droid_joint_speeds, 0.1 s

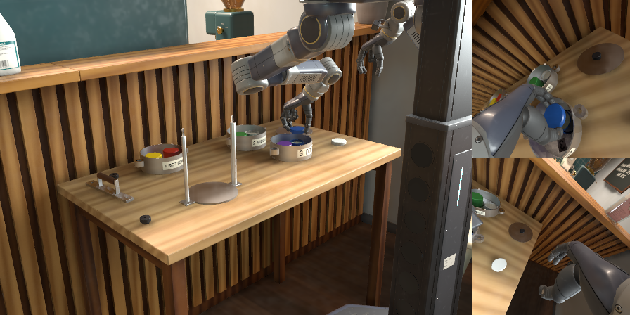R joints 77 42 -54 125 45 -103 10, 401 -320 255, 0 0 -100, 100 0 0, 53, tips 15 13 124, 24 81 125, 6 81 125, -10 40 66, -22 39 59. L joints 4 61 -96 88 25 -95 108, 453 -31 88, 0 0 -100, -94 -34 0, 47, tips 15 -14 124, 24 -77 125, 6 -77 125, -10 -43 56, -22 -42 50. Torso joints 623. Base. Camera -787 1049 579, 78 -52 -34, -56 -83 -2

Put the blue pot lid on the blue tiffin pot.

[0.00, 0.00, 0.00, 0.00, 0.00, 0.00, 0.00, 0.45, 0.000, 0.000, 0.000, 0.000, 0.000, 0.000, 0.000, 0.000, 0.000, 0.000, 0.000, 0.000, 0.000, 0.000, 0.000, 0.04, 0.00, -0.02, 0.00, -0.01, 0.03, -0.02, 0.66, 0.000, 0.000, 0.000, 0.000, 0.000, 0.000, 0.000, 0.000, 0.000, 0.000, 0.000, 0.000, 0.000, 0.000, 0.000, 0.000, 0.000, 0.000, 0.00]
